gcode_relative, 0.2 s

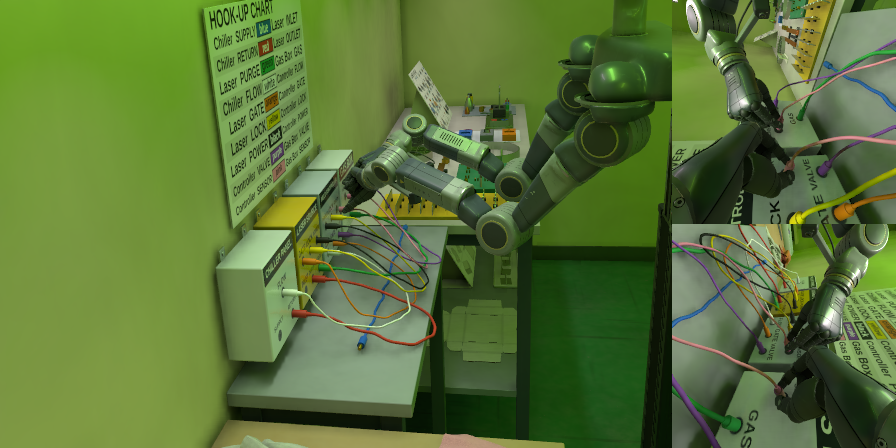R 643 -268 153, 71 3 -71, 11 98 14, 1, tips 11 35 124, 16 56 126, 7 45 63, -10 43 56, -22 42 51. L 644 -165 155, 69 -8 -72, -2 99 -13, 1, tips 14 -35 124, 17 -57 126, 7 -45 63, -10 -43 56, -22 -42 51. Base. Camera 266 1499 730, 23 -91 -34, -97 -21 -8

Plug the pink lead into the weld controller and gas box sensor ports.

T1 G91 G1 X0.0 Y0.0 Z0.0 A0.0 B0.0 C0.0 S0.0
T2 G91 G1 X0.0 Y0.0 Z0.0 A0.0 B0.0 C0.0 S0.0
